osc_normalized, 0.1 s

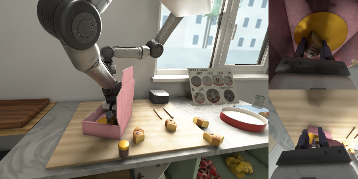R 406 80 193, 0 0 -100, -59 -81 0, 30. L 235 217 43, 3 -7 -100, 93 36 0, 43. Base. Camera -143 639 378, 51 -81 -29, -84 -54 3

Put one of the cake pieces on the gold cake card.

[0.000, 0.000, 0.000, 0.000, 0.000, 0.000, 0.37, 0.001, 0.000, -0.002, 0.000, 0.000, 0.000, -0.17, 0.000, 0.000, 0.000]
